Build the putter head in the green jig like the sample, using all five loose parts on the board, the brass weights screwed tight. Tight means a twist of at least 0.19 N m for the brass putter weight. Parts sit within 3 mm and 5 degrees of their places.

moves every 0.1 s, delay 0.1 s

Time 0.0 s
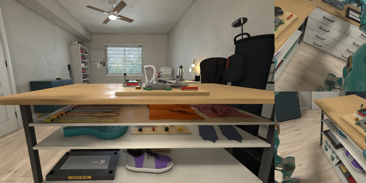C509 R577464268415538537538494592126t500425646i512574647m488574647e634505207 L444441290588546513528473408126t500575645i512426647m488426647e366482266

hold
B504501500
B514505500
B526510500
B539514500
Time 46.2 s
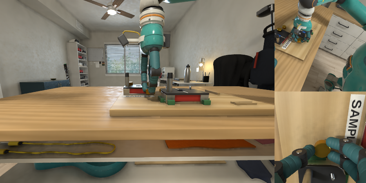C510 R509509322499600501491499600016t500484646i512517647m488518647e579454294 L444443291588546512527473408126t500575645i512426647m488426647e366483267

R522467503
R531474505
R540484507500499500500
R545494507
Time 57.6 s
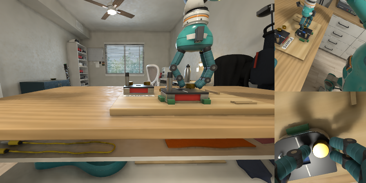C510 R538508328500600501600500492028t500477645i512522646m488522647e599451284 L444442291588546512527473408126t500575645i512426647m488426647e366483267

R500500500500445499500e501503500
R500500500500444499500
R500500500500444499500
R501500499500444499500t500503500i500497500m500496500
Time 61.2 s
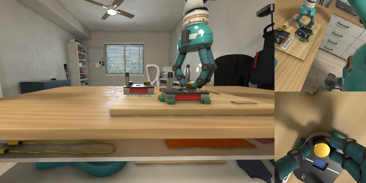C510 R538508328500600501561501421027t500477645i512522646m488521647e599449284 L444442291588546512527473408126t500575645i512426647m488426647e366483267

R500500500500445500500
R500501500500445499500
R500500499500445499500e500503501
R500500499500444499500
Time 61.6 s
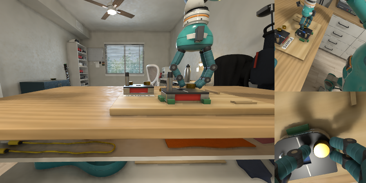C510 R538508328500600501600500503027t500477645i512522646m488522647e599452284 L444442291588546512527473408126t500575645i512426647m488426647e366483267

R500500499500444500500
R500501499500445500500
R501500500500445499500
R501500500500444499500t500504500i500496500m500496500e500501500
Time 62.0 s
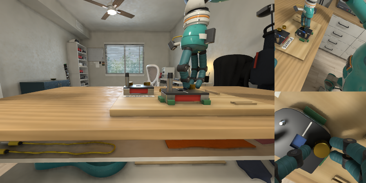C510 R538508327499600501573500569027t500477645i512522646m488522647e600454284 L444443291588546512527473408126t500575645i512426647m488426647e366483267

R500500500500444500500t500505500i500495500m500495500
R500500500500448500500t500505500m500495500
R500500500500468499500t500502500i500499500m500498500
R501500500500492499500t500507497i500496498m500495498
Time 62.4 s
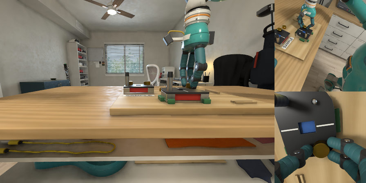C510 R538508327499600501499499600020t500481646i512518646m488518647e600455285 L444442291588546512527473408126t500575645i512426647m488426647e366483267

R500500500500521500500t500512495i500492497m500492497
R499500500500544501500t500508497i500495498m500494498
R499499501500553501500t500509497i500494499m500493498
R499499501500556501500t500510496i500494498m500492497e500492498
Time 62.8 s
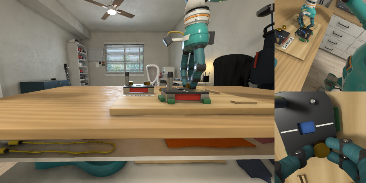C510 R538508327500600501523499597016t500483645i512516646m488517646e600455285 L444442291588546512527473408126t500575645i512426647m488426647e366483267

R499499500500556500500t500511496i500493498m500491497
R499499500500555500500t500512495i500492497
R500499501500555501500t500513495i500491497m500490497
R500499501500556501500t500512495
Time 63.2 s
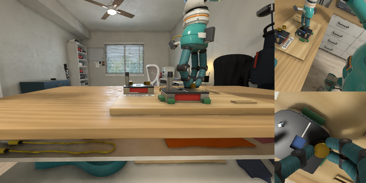C510 R538508327500600501587500549016t500483645i512516646m488516646e600453284 L444442291588546512527473408126t500575645i512426647m488426647e366483267

R500499501500556501500t500512496e500493498
R500499501500556500500t500511496i500493498m500491497
R500499501500556500500
R500499500500555501500t500510496m500492497e499491498
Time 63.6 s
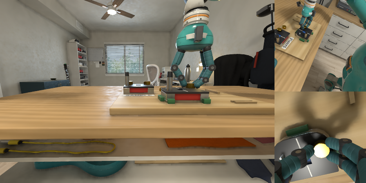C510 R538508328500600501591501458016t500483645i512516646m488516646e599450284 L444442291588546512527473408126t500575645i512426647m488426647e366483267

R500500500501555501500t500509497i500494498
R500500500500555500500m500493498
R501499500500556500500t500508497
R501499500500556501500i500495498m500494498
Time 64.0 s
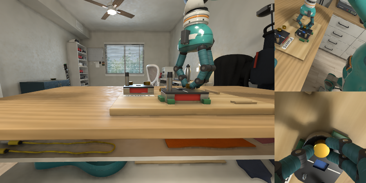C510 R538508328500600501540501408016t500483645i512516646m488516646e599448283 L444442291588546512527473408126t500575645i512426647m488426647e366483267

R501500500500556501500t500508497
R500500500500551501500t500506498i500496499m500495499e498491498
R500499500500532500500t500502500i500499500m500498500
R500499500500512500500t500499500i500501500m500501500
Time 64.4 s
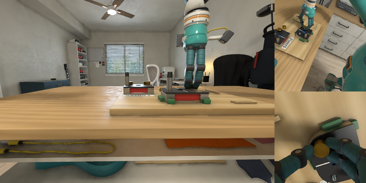C510 R539508328499600501460501408016t500483645i512516646m488516646e599445283 L444442291588546512527473408126t500575645i512426647m488426647e366483267

Rt500498500i500502500m500502500
R500500500t500497500i500503500m500503500
R500500500500500500500t500497500i500504500m500504500
hold
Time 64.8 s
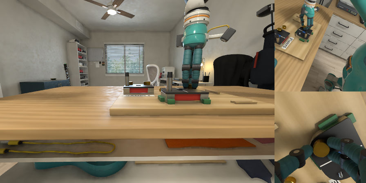C510 R539508328499600501451501413022t500480646i512519646m488519647e598444282 L444442291588546512527473408126t500575645i512426647m488426647e366483267

Rt500498500
R500500500500496500500
R500501500500477500500i500501500
R500501500500456499500
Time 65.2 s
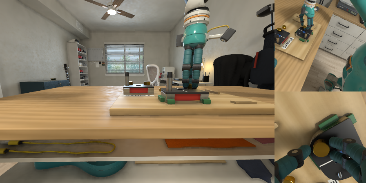C510 R539508328499600501464501407027t500477646i512521646m488522647e599445283 L444442291588546512527473408126t500575645i512426647m488426647e366483267

R500501500500447499500
R499500500500445500500
R499500500500445500500e502504500
R500500500501445499500
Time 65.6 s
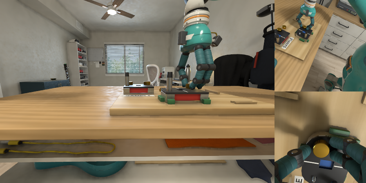C510 R538508328499600501534501406027t500477646i512522646m488522647e599448283 L444442291588546512527473408126t500575645i512426647m488426647e366483267

R499500499501444499500
R499500499500444499500
R500500499500445500500
R500500500500445500500e502504500
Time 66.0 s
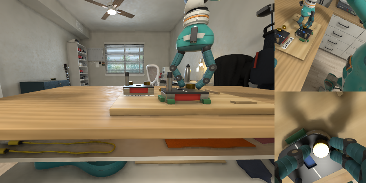C510 R538508328499600502592501462027t500477646i512522646m488522647e599450284 L444442291588546512527473408126t500575645i512426647m488426647e366483267

R501501499500444499500
R500500499500444499500
R500500499500444499500
R500500500500445500500
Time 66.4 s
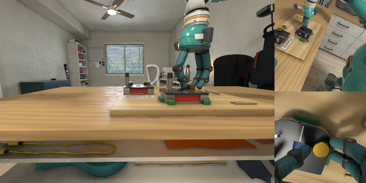C510 R538508327499600501590500543027t500477646i512522646m488522647e600453284 L444443291588546512527473408126t500575645i512426647m488426647e366483267

R501500500500445500500e501503500
R501500500500444499500t500505500i500496500m500495500
R500500500500444499500t500506500i500495500m500494500
R500500500500448500500
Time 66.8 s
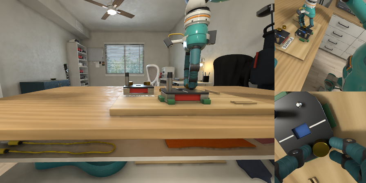C510 R539508327499600501528499596023t500480646i512520646m488520647e600455284 L444442291588546512527473408126t500575645i512426647m488426647e366483267

R501500500500468500500t500503499i500499500m500498499
R501500500500492500500t500506497i500497499m500496498
R499500500500521500500t500510496i500494498m500494498
R499500500500544500500t500505498i500497499m500497499e499493499
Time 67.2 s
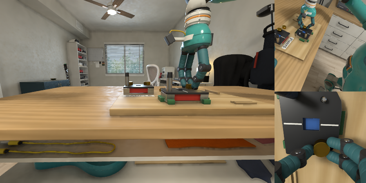C510 R539508327499600501503499600017t500483645i512517646m488516646e600457285 L444442291588546512527473408126t500575645i512426647m488426647e366483267

R499500501500554501500t500506498i500497499m500496499
R499500501500555501500i500496499
R499500501500556501500t500507497i500496498
R499499501500555500500t500508497i500495498m500495498e499494499
